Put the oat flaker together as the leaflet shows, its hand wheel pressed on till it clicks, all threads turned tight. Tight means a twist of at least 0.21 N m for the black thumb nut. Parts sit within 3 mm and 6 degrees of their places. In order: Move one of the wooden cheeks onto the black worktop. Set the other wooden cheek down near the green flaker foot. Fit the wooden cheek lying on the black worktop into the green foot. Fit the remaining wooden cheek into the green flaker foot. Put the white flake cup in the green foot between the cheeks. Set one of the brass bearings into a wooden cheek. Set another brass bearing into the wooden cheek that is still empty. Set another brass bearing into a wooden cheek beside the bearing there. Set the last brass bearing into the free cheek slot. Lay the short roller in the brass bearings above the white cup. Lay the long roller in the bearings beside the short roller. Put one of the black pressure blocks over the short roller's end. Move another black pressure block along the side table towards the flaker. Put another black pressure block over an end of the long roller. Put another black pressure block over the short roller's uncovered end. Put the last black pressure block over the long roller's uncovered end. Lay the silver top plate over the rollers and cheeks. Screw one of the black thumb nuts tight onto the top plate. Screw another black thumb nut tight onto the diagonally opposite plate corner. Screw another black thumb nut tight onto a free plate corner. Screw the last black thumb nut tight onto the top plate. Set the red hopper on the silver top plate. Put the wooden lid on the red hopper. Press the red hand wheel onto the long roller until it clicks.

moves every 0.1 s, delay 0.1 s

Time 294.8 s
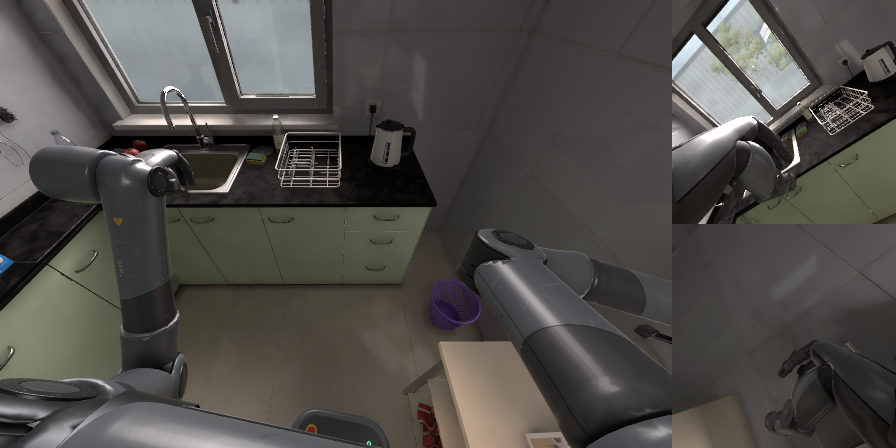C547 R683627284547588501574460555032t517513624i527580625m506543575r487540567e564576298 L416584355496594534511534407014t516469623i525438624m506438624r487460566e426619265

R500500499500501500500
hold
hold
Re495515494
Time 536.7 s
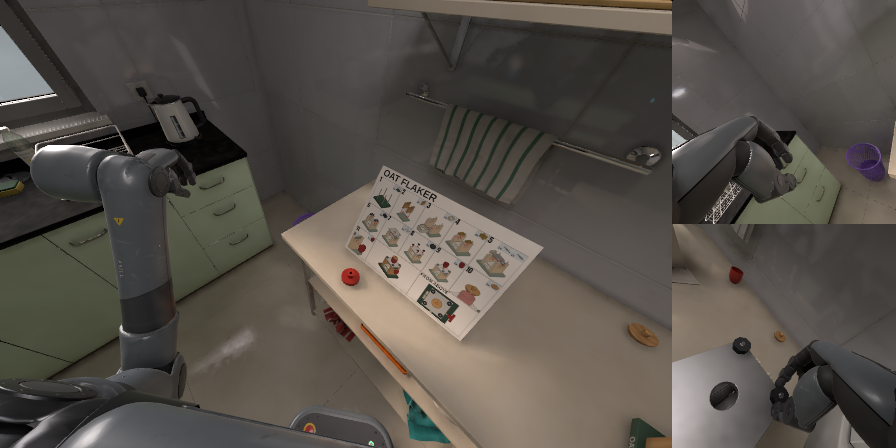C547 R675624231500600501545499589009t514526623i525560624m506544571r487541564e589593168 L416584355496594534511534407014t516469623i525438624m506438624r487460566e426619265

Rm500500497r500500497
Rm500500497r500500497
hold
Rt510542481m500500497r500501497
hold
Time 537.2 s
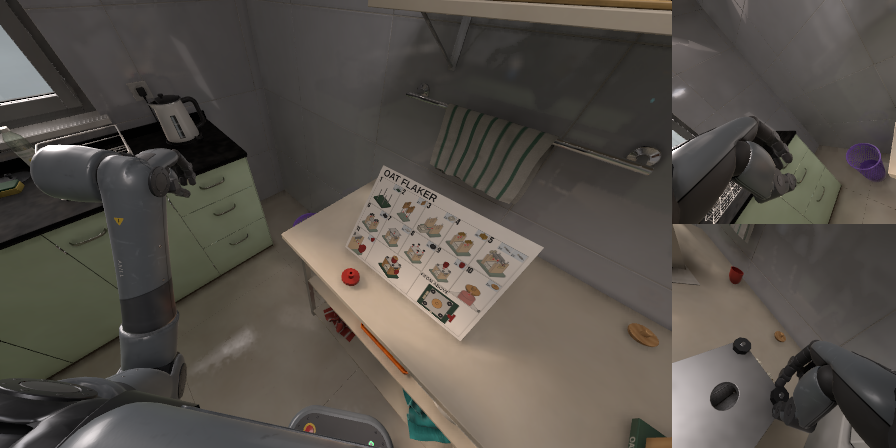C547 R675624231500600501545499589009t513526623i525559624m506544567r487541560e589593168 L416584355496594534511534407014t516469623i525438624m506438624r487460566e426619265

hold
R502499500500505500500t511542480m500501498r500501498
R502499500500512500500
R502499500500515499500
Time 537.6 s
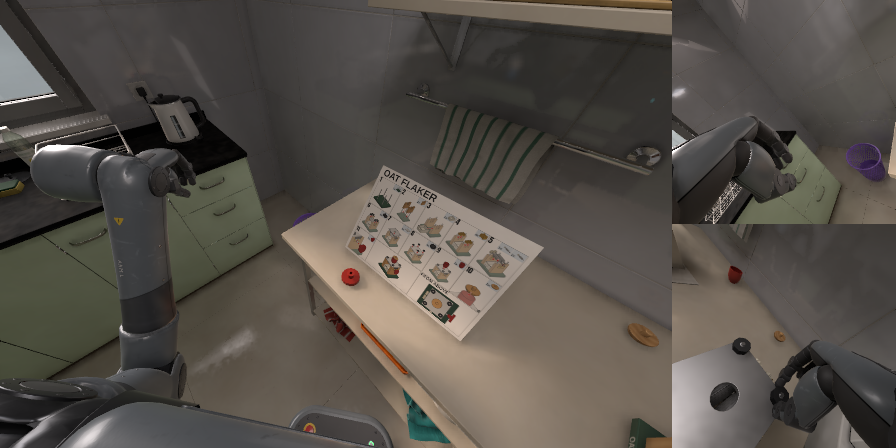C547 R675624231500600501549499587009t512526623i525559624m506544565r487542557e587593168 L416584355496594534511534407014t516469623i525438624m506438624r487460566e426619265

R502499499500515499500
R502499499500515499500
R503499499500515500500
R503499499500515500500t515541481
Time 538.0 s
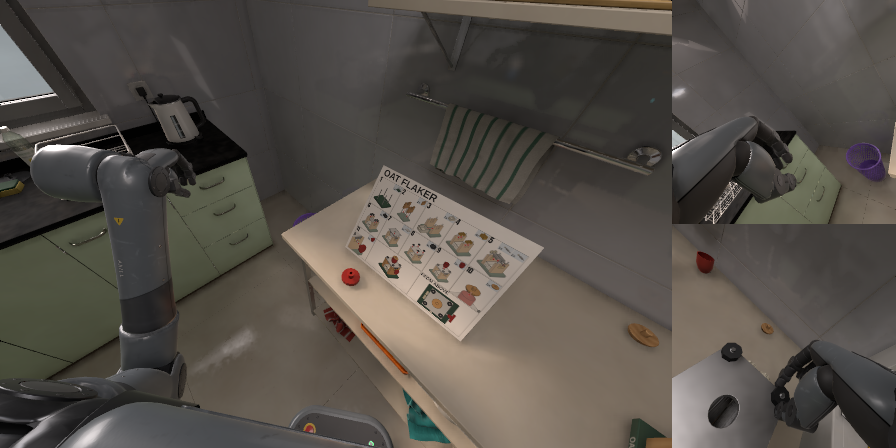C547 R675624230501600501567499574008t509527622i525559624m506545564r486543556e584596168 L416584355496594534511534407014t516469623i525438624m506438624r487460566e426619265

R503499499500515499500
R503499499500514499500t517542480
R503499498500512500500
R502499498500511500500
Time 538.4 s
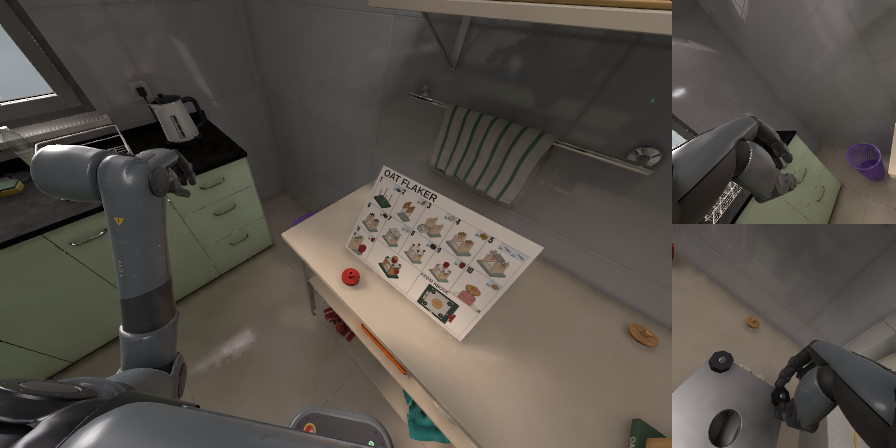C547 R675624230501600501580499559008t509527623i525558624m506545564r486543556e582598169 L416584355496594534511534407014t516469623i525438624m506438624r487460566e426619265

R502499498500511500500
R502499498499511500500
R502499498499511499500t518542480
R502499498500508499500
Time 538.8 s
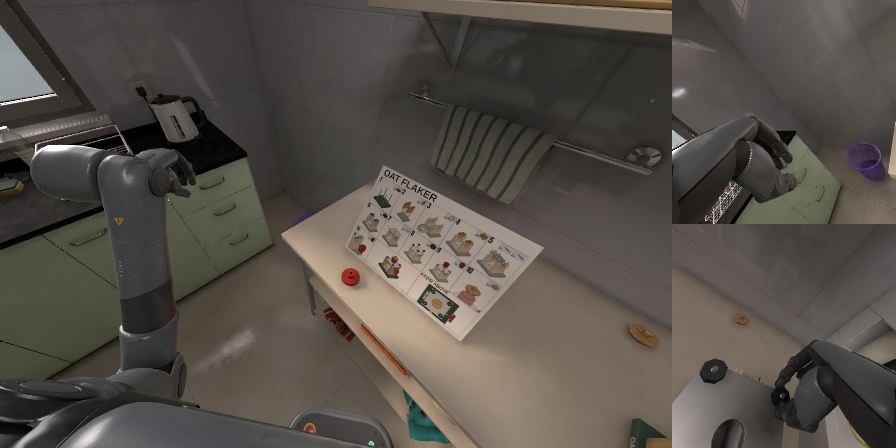C547 R675624230501600500588499547008t509527623i525559624m506545564r486543556e581600171 L416584355496594534511534407014t516469623i525438624m506438624r487460566e426619265

R502499498500506500500
R502499498500505500500t519542480
R502499498500505500500e501499499
R502499498500505500500
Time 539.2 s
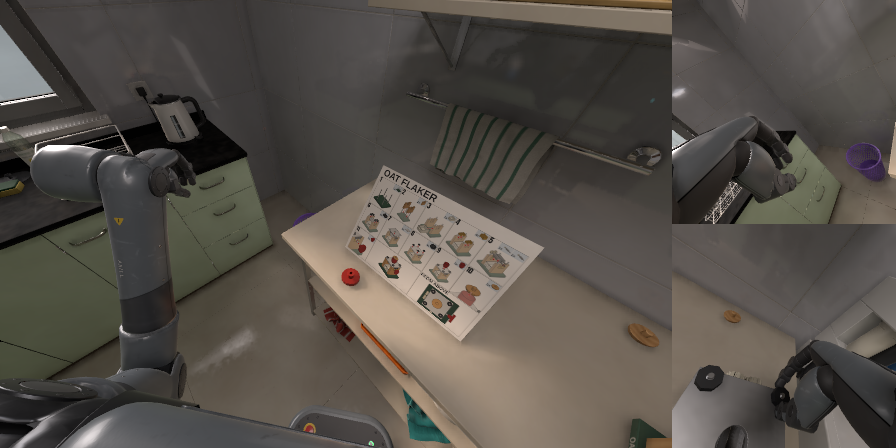C547 R675624230501600501592499540009t510527623i525559624m506545564r486543556e581601171 L416584355496594534511534407014t516469623i525438624m506438624r487460566e426619265

R502499498500504500500t520543479i498464477
R501499498500504500500
R501499498499505499500
R501499498499505499500
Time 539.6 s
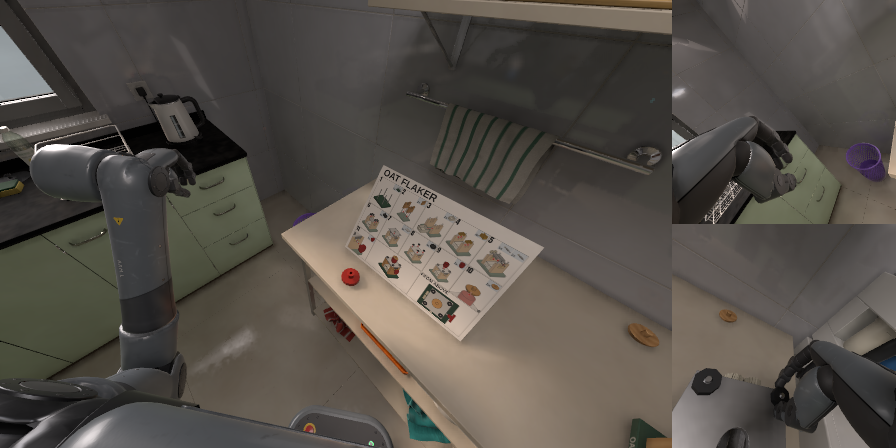C547 R675624230501600501593499537009t511526623i525559624m506545564r486543556e581601171 L416584355496594534511534407014t516469623i525438624m506438624r487460566e426619265

R501499498500505500500
R501499498500505500500
R501499498500505500500
R502499498500505500500
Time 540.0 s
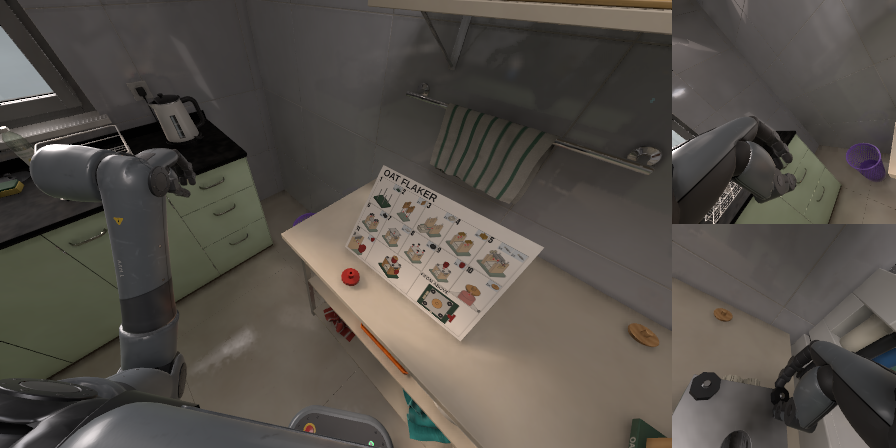C547 R675624230501600500595499532008t518527623i525558624m506545564r486543556e581602172 L416584355496594534511534407014t516469623i525438624m506438624r487460566e426619265

R502499496500505500500t508540480i498464477
R502499496500505500500
R500499494499505500500t493524487i497467478
R497498493499504500500t493519490 L498499498
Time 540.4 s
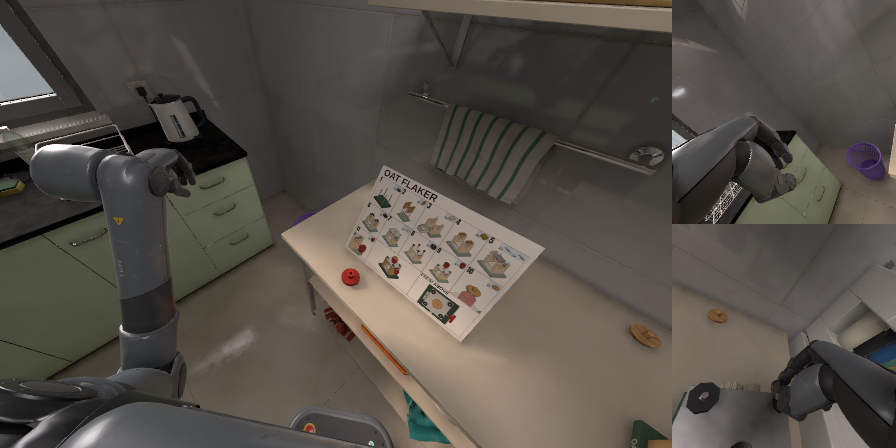C547 R675624230501600501597499526000t531548616i524552622m506545564r486543556e581603173 L416584355496594534511534407014t516469623i525438624m506438624r487460566e424619264

R497498493500505500500t493520490
R498499492500507500500t488488507i501508503m500499511r500498511
R498499492499509500500t488490507 L500499498
R498500492499510500500t488491506
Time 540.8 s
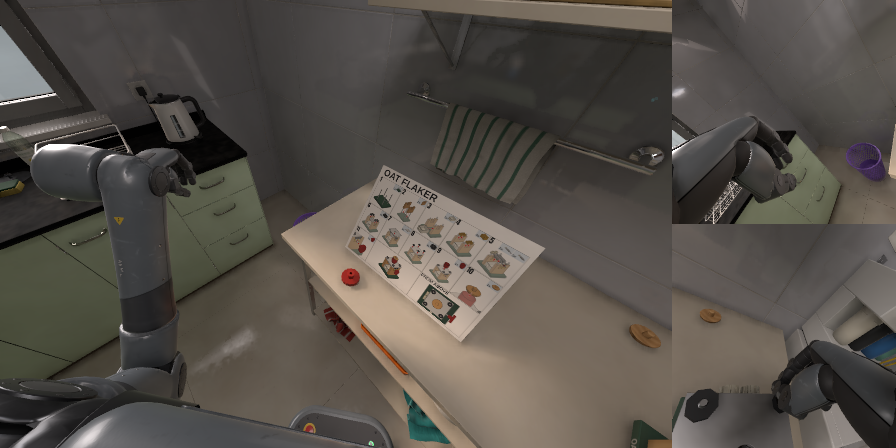C547 R676623231502600501598498518000t528550618i524556624m506543570r487541562e581604174 L416584355496594534511534407014t516469623i525438624m506438624r487460566e425619264

R499502491499511501500t489492505
R499503491499511501500t490496502i499490497r500500499
R500503491499509501500t493511494i498473488m500500497r500500497
Rt496525484i497461477
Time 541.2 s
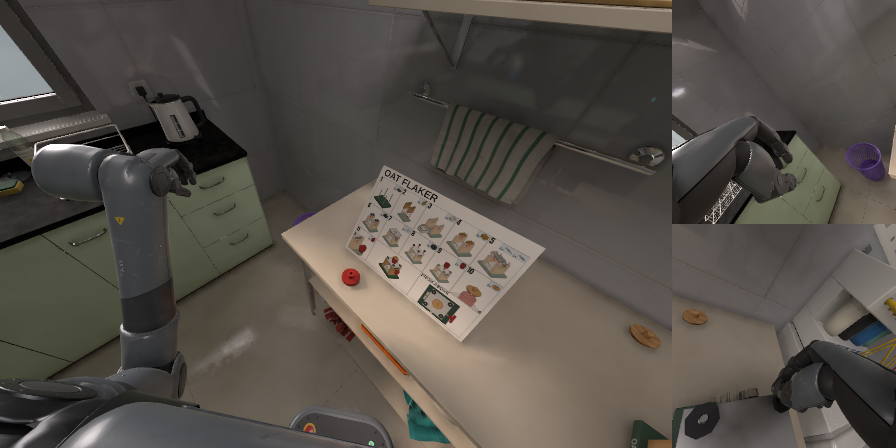C547 R676623231502600501600498504000t527550620i525560625m506544575r487541566e583606177 L417584355496594534511534407014t516469623i525438624m506438624r487460566e426619264

Rt497528481i497460474m500500497r500500497 L500498497
R500500498500500500500m500500497r500500497
Rt497526482m500500497r500500497
Ri497462475m500500497r500500497
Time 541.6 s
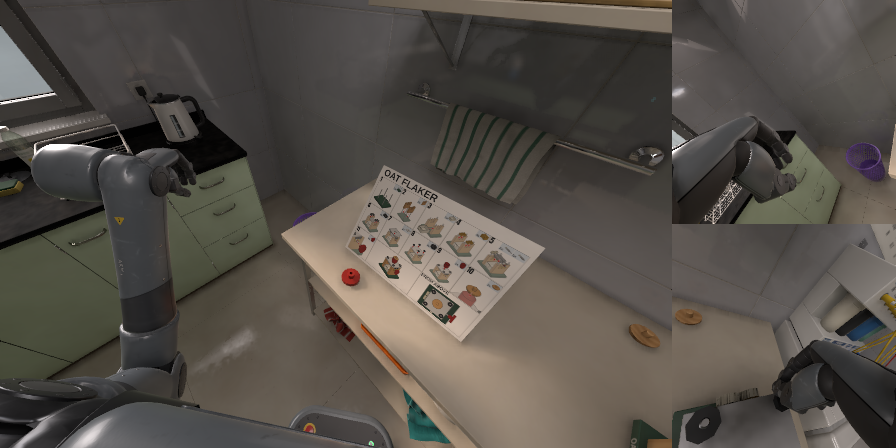C547 R675623232502600501600498503000t526551619i524558625m506544570r487541562e583606178 L417584355496594534511534407014t516469623i525438624m506438624r487460566e426619265

R501500496t498525481m500500497r500500497
Rt498524481i497463475m500500497 L499500499
R500500499500500500500t491486503i500502501m500500503r500500502 B500500500
Rt491488503i500500502m500500508r500500508
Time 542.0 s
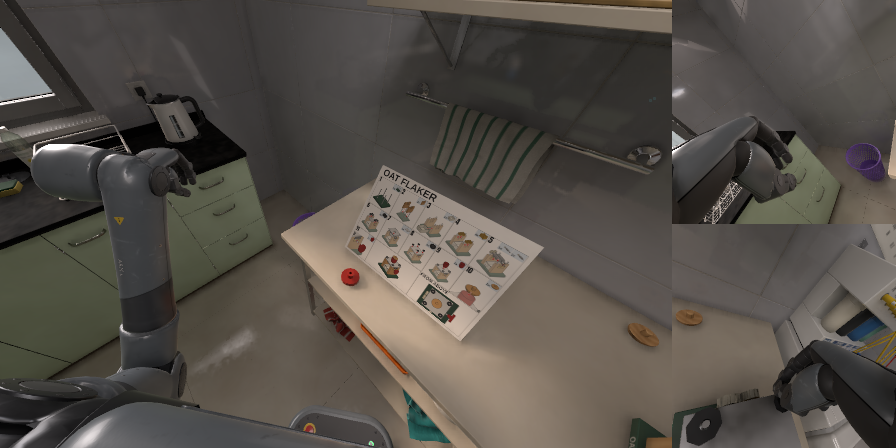C547 R675623232501600501600498503000t526550618i524557624m506544567r487541559e583606178 L416584355496594534511534407014t516469623i525438624m506438624r487460566e425619265

Rt492488503
Rt493489502i499496500
Rt494489503i500495499r500500501
Ri500496499
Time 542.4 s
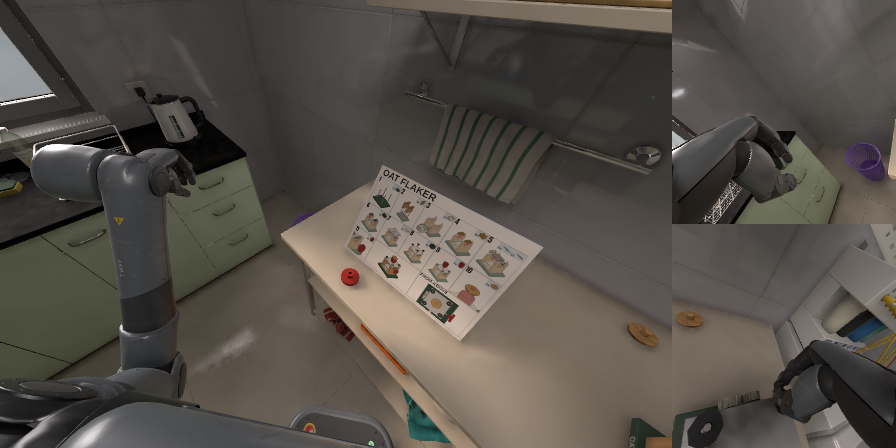C547 R676623233502600502600498503000t522542619i524556626m506544575r487541567e583607178 L416584355496594534511534407014t516469623i525438624m506438624r487460566e425619264

Rt495490503i500497499 L500499498
Rt495488503i500501501
Rt495482503i501512502
Rt495478503i502520501
Rt495479502i502519499
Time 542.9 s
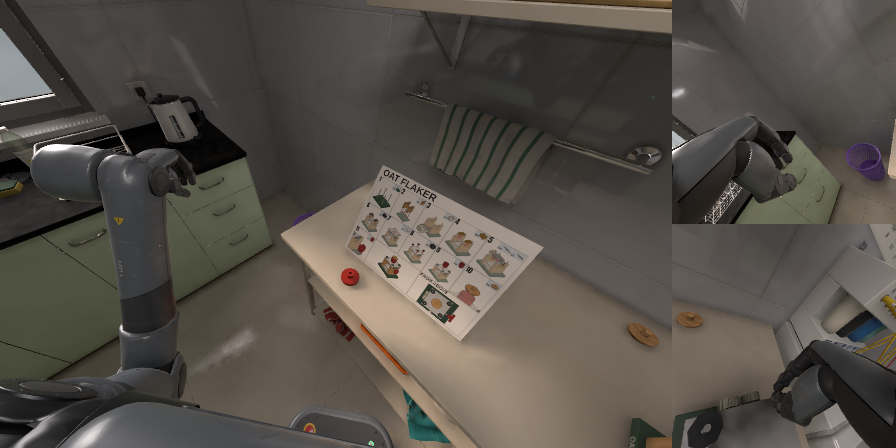C547 R676622233502600502600498503004t521532622i525561627m506544575r487540567e583606178 L416584355496594534511534407014t516469623i525438624m506438624r487460566e425619265

Rt497487500
Rt499495500
Rt500499500 L499500500
Rt500501501i500500499
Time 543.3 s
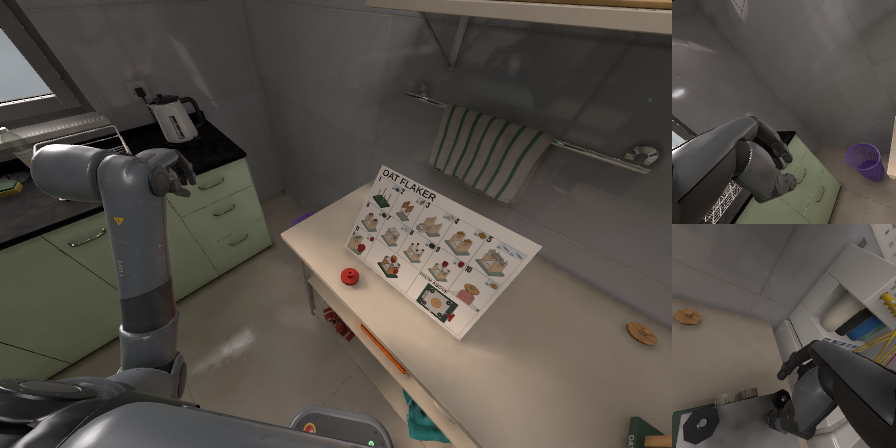C547 R675623232501600501600498503028t517515623i526576626m506544575r487540567e583606178 L416584355496594534511534407014t516469623i525438624m506438624r487460566e425619265

hold
R500500500
R500500500500495500500t500501500
R500499498500488500500 L501500501
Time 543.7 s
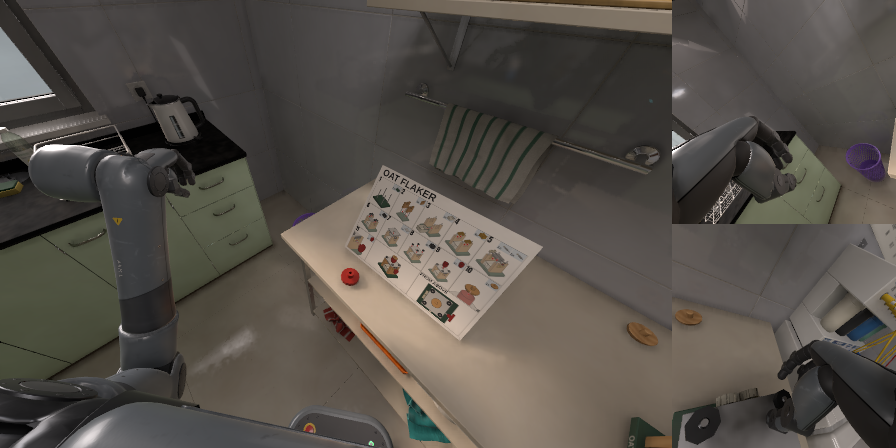C547 R675623232501600501600499504027t517516624i526576625m506544575r487540567e583606178 L416584355496594534511534407014t516469623i525438624m506438624r487460566e425619265

R499499497500485500500
R499499499500484500500
R499500500500483500500
R499500500500483500500
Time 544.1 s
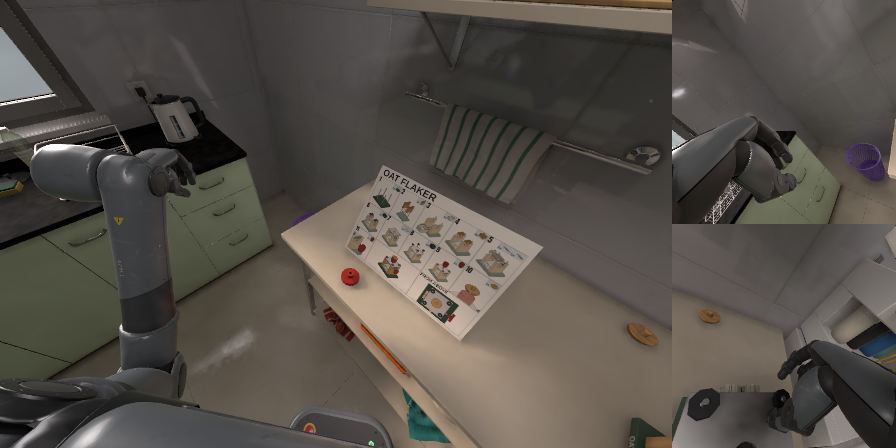C547 R675623232501600501596499526026t517517624i526576625m506544575r487540567e582603174 L416584355496594534511534407014t516469623i525438624m506438624r487460566e425619265

R498500500500484500500
R498499500501483500500
R499500499501483500500
R499500499500484500500
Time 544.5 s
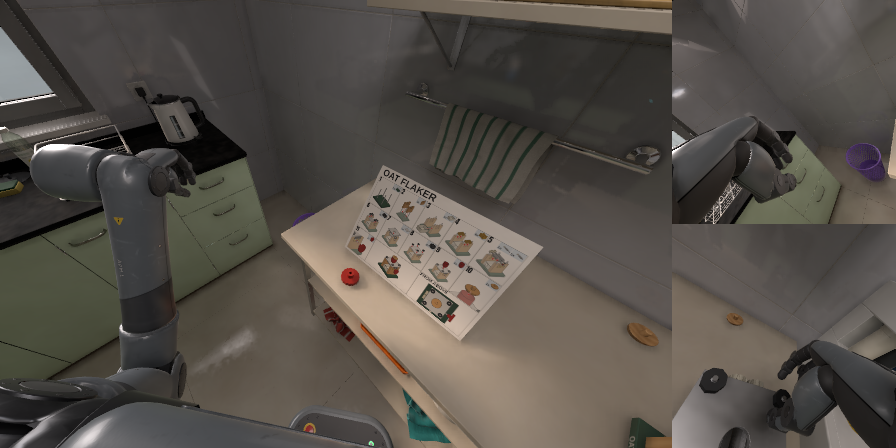C547 R674623232501600502587498550026t517517624i526576625m506544575r487540567e581599170 L416584355496594534511534407014t516469623i525438624m506438624r487460566e425619265

R499500499500484500500
R499500500500483500500
R502501496500483500500
R506502492499484500500
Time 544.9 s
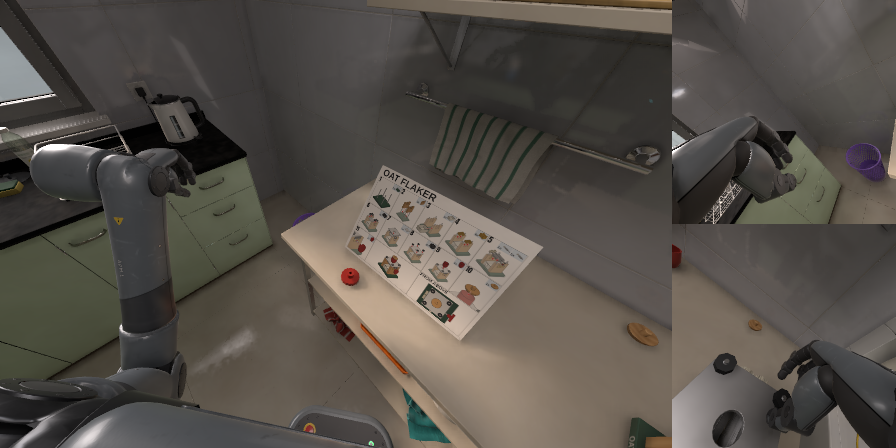C547 R674623231501600502572498570026t517517624i526576625m506544575r487540567e583595168 L416584355496594534511534407014t516469623i525438624m506438624r487460566e425619265

R506502493499489500500
hold
hold
hold
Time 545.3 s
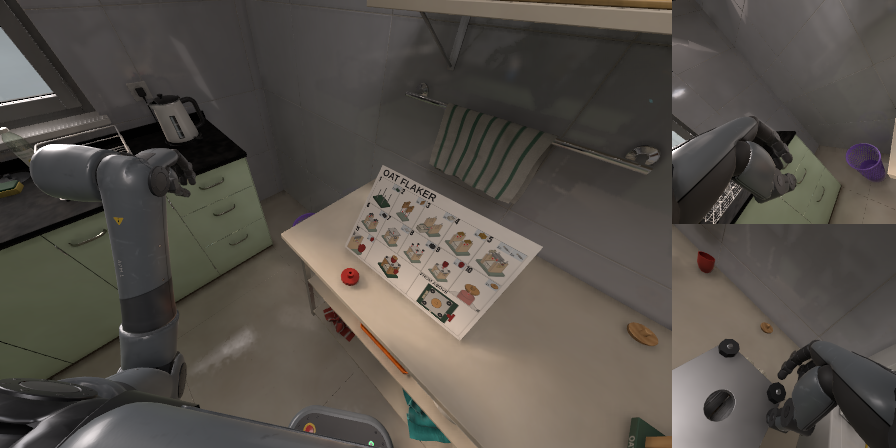C547 R676624229501600501562499579026t517517624i526576625m506544575r487540567e585593167 L416584355496594534511534407014t516469623i525438624m506438624r487460566e425619265

R499500500500500500500
hold
hold
R500500500500506500500
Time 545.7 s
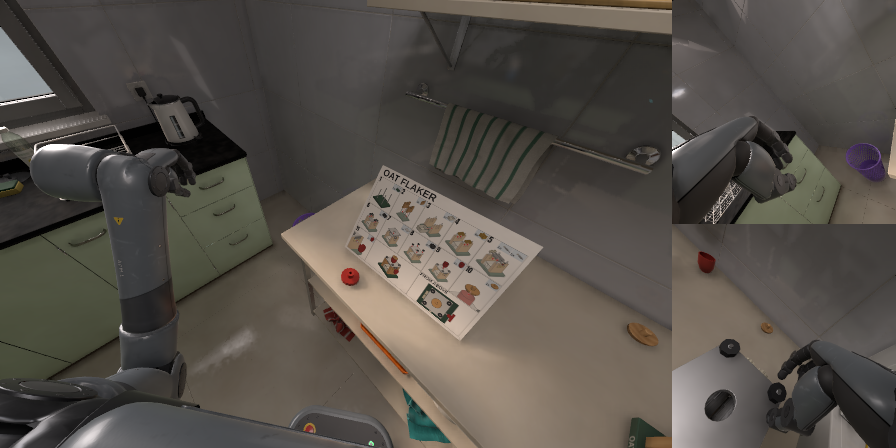C547 R676624229501600501562499579026t517517624i526576625m506544575r487540567e585594167 L416584355496594534511534407014t516469623i525438624m506438624r487460566e425619265

R500500501500511500500
R499500502500513500500
R500499502500513500500
R500499501500508500500
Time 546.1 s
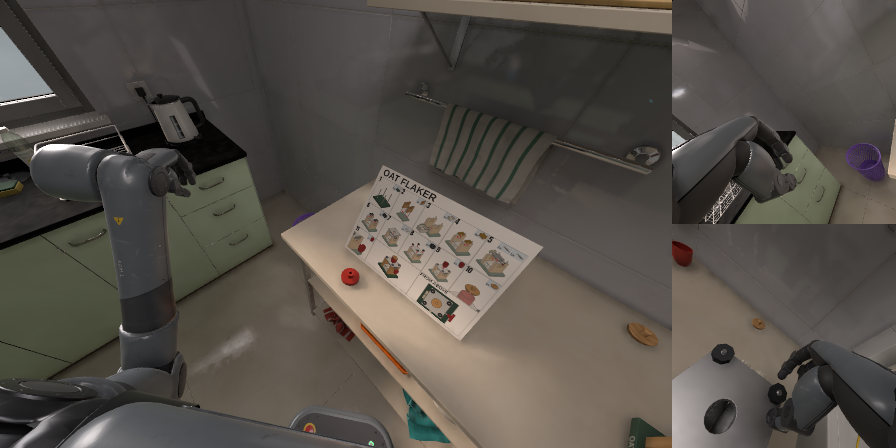C547 R676624230501600501575499566026t517517624i526576625m506544575r487540567e583596168 L416584355496594534511534407014t516469623i525438624m506438624r487460566e426619265

hold
hold
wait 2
Rt500505500i500496500
hold
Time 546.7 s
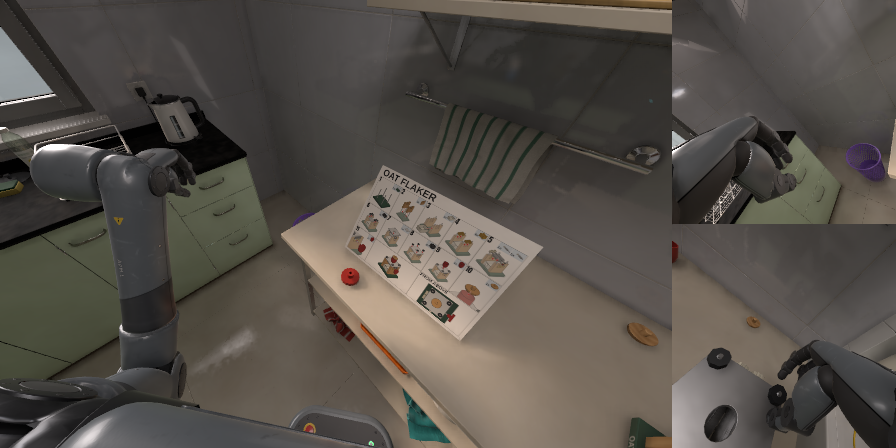C547 R676623230501600501576499565023t517519624i526574625m506544575r487540567e583596168 L416584355496594534511534407014t516469623i525438624m506438624r487460566e425619265

Rt500505500i500496500
Rt500504500i500496500
Rt500504500i500496500
Rt500504500i500496500
